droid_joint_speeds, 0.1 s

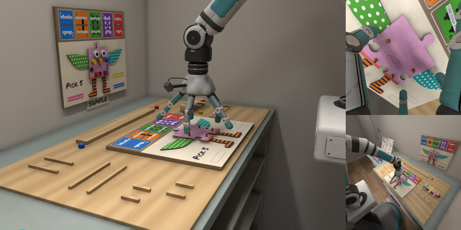R joints 1 17 122 0 42 90, 496 -7 58, 0 0 -100, -1 -100 0, 137, tips 0 -77 147, 110 -36 132, 45 62 147, -45 62 147, -111 -36 131. Torso joints 642. Base. Camera 174 867 336, 40 -88 -27, -91 -42 0

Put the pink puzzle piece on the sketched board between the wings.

[0.01, -0.10, 0.03, -0.01, 0.07, -0.05, 0.14, 0.000, 0.009, 0.000, 0.009, 0.001, -0.013, -0.015, -0.015, 0.001, 0.021, -0.029, 0.001, 0.000, 0.000, 0.000, 0.000, 0.000, 0.000, 0.00]
